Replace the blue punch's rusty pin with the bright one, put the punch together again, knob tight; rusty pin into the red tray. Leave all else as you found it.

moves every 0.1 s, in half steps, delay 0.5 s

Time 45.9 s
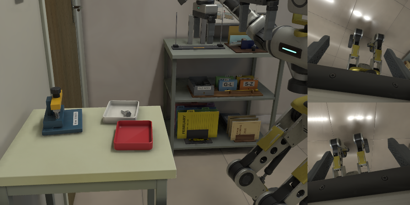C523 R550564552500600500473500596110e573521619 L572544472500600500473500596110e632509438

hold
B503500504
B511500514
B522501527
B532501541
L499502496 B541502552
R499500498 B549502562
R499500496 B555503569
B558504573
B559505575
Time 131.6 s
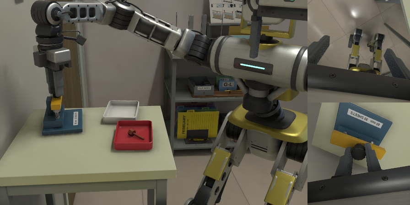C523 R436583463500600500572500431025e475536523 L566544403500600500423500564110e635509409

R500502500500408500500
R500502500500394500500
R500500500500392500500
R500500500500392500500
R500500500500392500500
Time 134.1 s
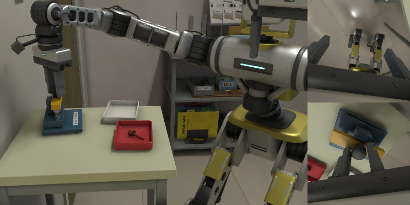C523 R436583463500600500424500565025e472543523 L566544403500600500423500564110e635509409

R500500500500606500500e504490501
R500500500500608500500
R500500500500608500500
R500500500500608500500
R500500500500608500500
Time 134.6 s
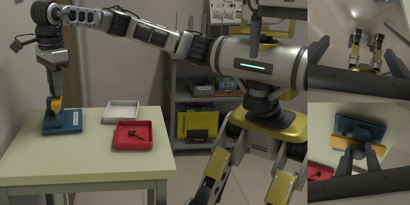C523 R436583463500600500445500583025e472543523 L566544403500600500423500564110e635509409

R500500500500608500500e504490501
R500500500500608500500
R500500500500608500500
R500500500500608500500
R500500500500608500500e504490501
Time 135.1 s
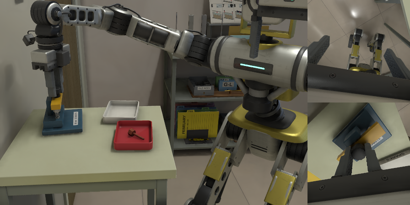C523 R436583463500600500540500592025e473541523 L566544403500600500423500564110e635509409

R500500500500608500500
R500500500500608500500
R500500500500608500500
R500500500500590500500
R500500500500550500500
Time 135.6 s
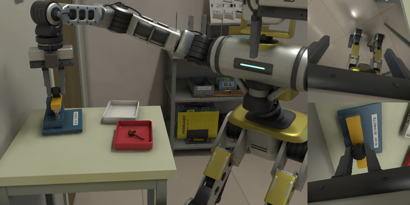C523 R436583463500600500599500516025e473539523 L566544403500600500423500564110e635509409

hold
hold
R500500500500500500510
R500500500500500500509
R500500500500496500500
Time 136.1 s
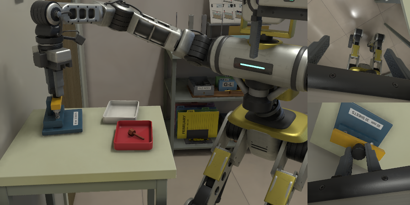C523 R436583463500600500574500433025e474538523 L566544403500600500423500564110e635509409

R500500500500464500500e502496499
R500502500500422500500
R500500500500398500500
R500500500500392500500
R500500500500392500500
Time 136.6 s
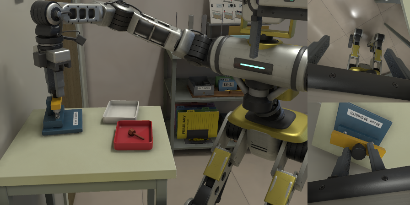C523 R436583463500600500572500431034e474538523 L566544403500600500423500564110e635509409

R500502500500392500500
R500500500500392500500e498504499
R500500500500392500500
R500500500500392500500
R500500500500392500500
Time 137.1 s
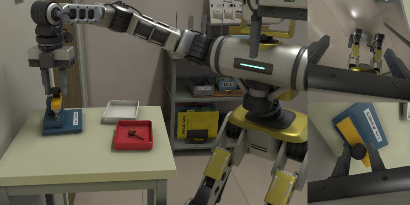C523 R436583462500600500600500501034e474539523 L566544403500600500423500564110e635509409

R500500500500392500500e500502500
R500500500500392500500
R500500500500392500500
R500500500500392500500
R500500500500392500500
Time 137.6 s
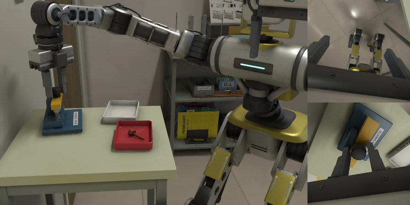C523 R436584462500600500553500585034e473541523 L566544403500600500423500564110e635509409

R500500500500396500500e500500500
R500500500500428500500
R500500500500470500500
hold
R500500500500500500480
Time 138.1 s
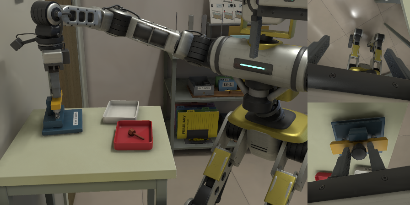C523 R436583462500600500457500590034e472542523 L566544403500600500423500564110e635509409

hold
hold
hold
hold
hold
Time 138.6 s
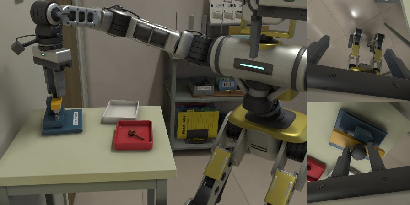C523 R436584462500600500423500564034e472543523 L566544403500600500423500564110e635509409

R500502500500544500500
R500502500500590500500
R500504500500606500500
R500506500500608500500
R500506500500608500500e502492501
R500506500500608500500
R500506500500608500500
R500506500500604500500
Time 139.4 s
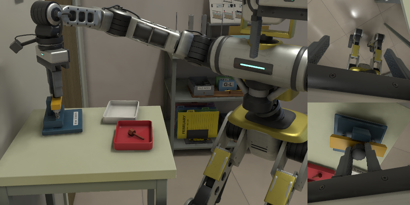C523 R436584463500600500448500585025e472542523 L566544403500600500423500564110e635509409

R500506500500580500500
R500506500500556500500
R500500500500484500500
hold
hold
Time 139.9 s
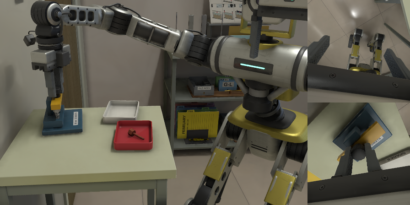C523 R436584463500600500542500591025e473541523 L566544403500600500423500564110e635509409

hold
hold
R500502500500514500500
R500504500500532500500
R500506500500544500500
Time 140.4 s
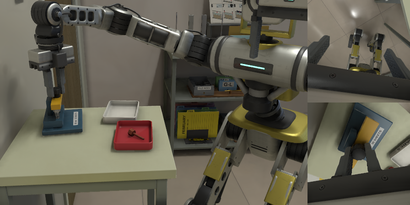C523 R436584463500600500563500578025e473541523 L566544403500600500423500564110e635509409

R500506500500544500500
R500506500500530500500
hold
R500506500500508500500
hold
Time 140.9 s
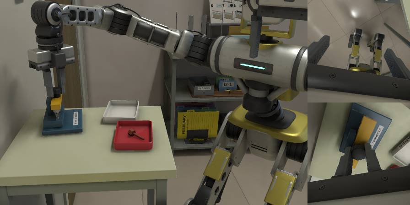C523 R436584463500600500572500569025e473541523 L566544403500600500423500564110e635509409

hold
hold
hold
R500500500500500500500
hold
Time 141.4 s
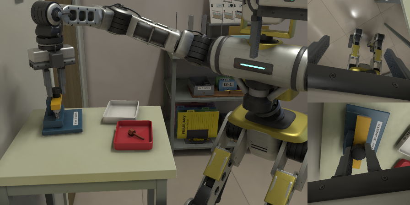C523 R436584463500600500582500557025e473541523 L566544403500600500423500564110e635509409

hold
hold
R500500500500500500521
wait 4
R500484500500504500500
R500460500
R510430499501502502500
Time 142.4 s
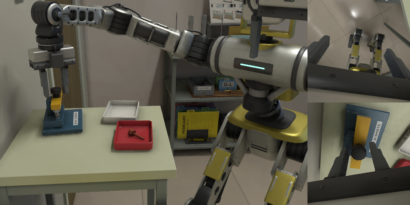C523 R436584463500600500582500557045e473541523 L566544403500600500423500564110e635509409

R523408502499500504500
R551410504499500511500
R577426507499500517500
R577448509499500519500
R560466508500500515500
R534484503500500506500
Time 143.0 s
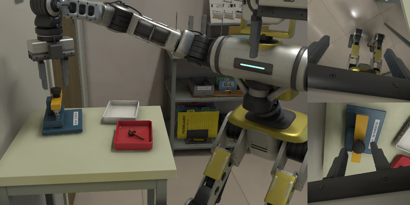C523 R436576463499600500583501555046e474538522 L566544403500600500423500564110e635509409

R513494501
hold
hold
hold
hold
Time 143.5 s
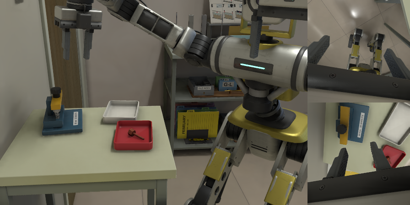C523 R453558464485599499582513555046e478530530 L566544403500600500423500564110e635509409

hold
hold
hold
hold
hold
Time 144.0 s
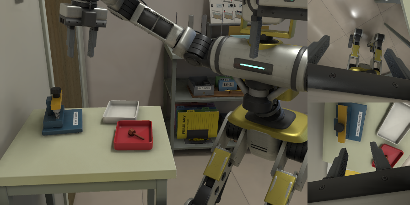C523 R454557464485599498582513555046e478530530 L566544403500600500423500564110e635509409

hold
hold
hold
hold
hold
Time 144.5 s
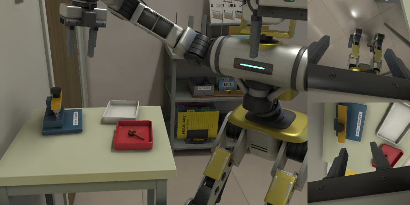C523 R454557464485599498582513555046e478530530 L566544403500600500423500564110e635509409

done
